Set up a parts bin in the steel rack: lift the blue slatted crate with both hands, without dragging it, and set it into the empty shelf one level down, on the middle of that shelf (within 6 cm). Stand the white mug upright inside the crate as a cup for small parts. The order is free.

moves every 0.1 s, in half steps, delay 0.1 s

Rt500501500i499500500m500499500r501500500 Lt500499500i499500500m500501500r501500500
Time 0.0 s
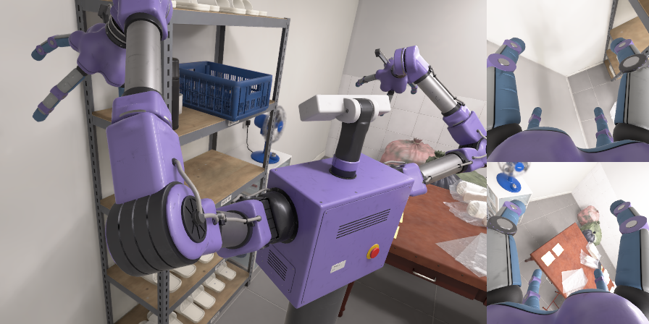C526 R653563589521550584597498476195t500390679i609500679m500609679r391500679 L414556426439573530526483595195t500610679i610500679m500390679r390500679

R497500501499500502500t500512500i488500500m500488500r512500500 L503498503503500499500t500495500i495500500m500505500r505500500
R494502504500498504500 L509496510508502497500i495500500m500505500r505500500
R489504506499494508500t500510500i489500500m500489500r511500500 L518490520513504495500t500496500i495500500m500505500r505500500
R482508512497492512500t500506499i497500499m500497499r503500499 L526486532518506492500t500497500i495500500m500505500r505500500
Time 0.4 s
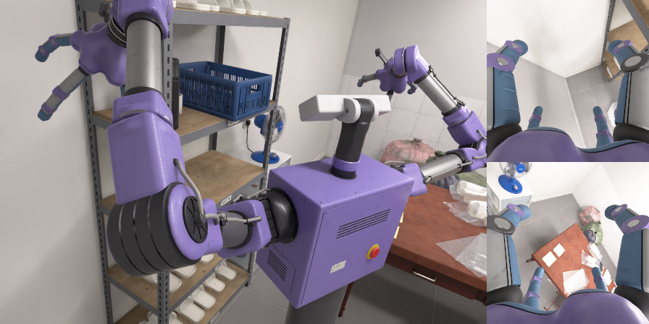C526 R651563590518551584598502478175t500402679i597500679m500597679r403500679 L416555429441573534527478594189t500605679i604500679m500396679r396500679

R477510514495492517500t500505500i496500500m500496500r504500500 L534482542526508489500t500497500i495500500m500505500r505500500
R469512517495490522500t500497501i496500501m500496501r504500501 L542478550532510485500t500497500i496500500m500504500r504500500
R466512520494488526500t500505502i481500502m500481502r519500502 L545474558534512482500t500497500i496500500m500504500r504500500
R462514523493486527500t500501501i495500501m500495501r505500501 L548474561534512482500t500497500i496500500m500504500r504500500
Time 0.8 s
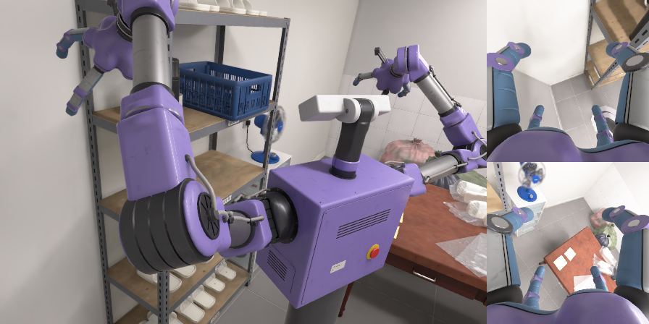C526 R646565593506555583598514484170t500404680i593500680m500593680r407500680 L424551438449570550529459587181t500601679i599500679m500401679r401500679

R460512522491486527500t500512501i485500501m500485501r515500501 L548474561536512480500t500497500i496500500m500504500r504500500
R456512523491486527500t500499498i509500498m500509498r491500498 L550472562535512478500t500497500i496500500m500504500r504500500
R458514524488488528500 L550472562533512477500t500496500i496500500m500504500r504500500
R458514524488488528500 L550472562533512477500t500496500i496500500m500504500r504500500
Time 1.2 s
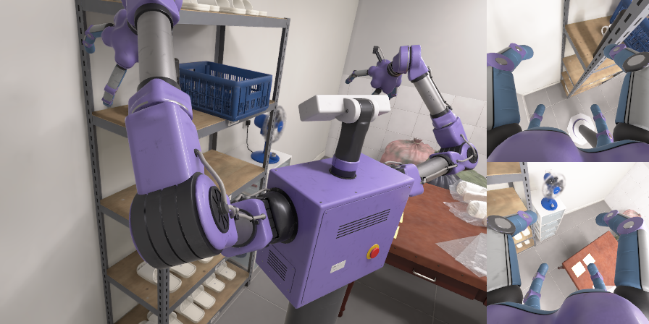C526 R636569598486560579594533492155t500411680i585500680m500585680r415500680 L435544452463562569527436572172t500597679i594500679m500406679r406500679

R458512524488488528500 L549474564534514475500t500496500i496500500m500504500r504500500
R456510523488488528500 L547474563532514474500t500497500i496500500m500504500r504500500
R455512525487488527500 L548474561532514474500t500497500i496500500m500504500r504500500
R455512525485488526500 L549474559531514472500t500497500i496500500m500505500r504500500
